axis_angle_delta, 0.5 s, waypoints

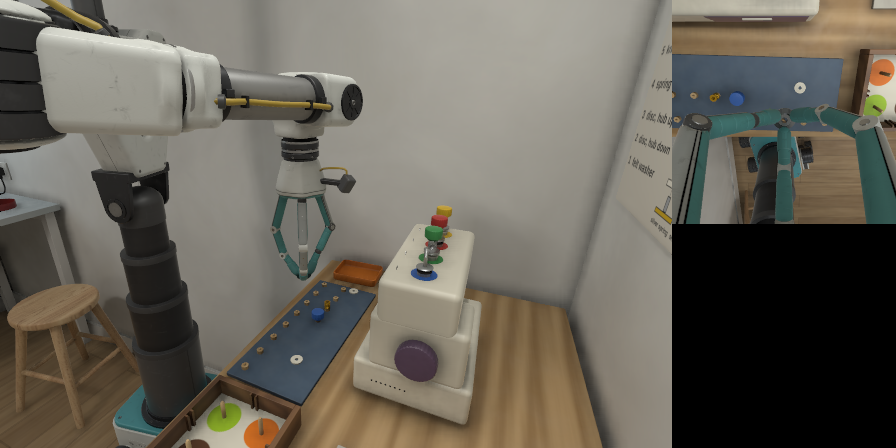R 437 -128 188, 0 0 -100, -66 -75 0, 12, tips 0 -11 199, 11 8 199, -12 7 200. Base. Camera 615 -671 500, -20 91 -36, 98 22 1

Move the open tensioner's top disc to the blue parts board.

position: -7.7 1.9 -10.4; rotation: 0.53 0.85 0.05 0.3; gripper: 0.0; thumb: 0.0 1.5 -0.6; index: -1.9 -1.3 -0.9; middle: 2.0 -1.2 -0.9
base: 0.0 0.0 0.0
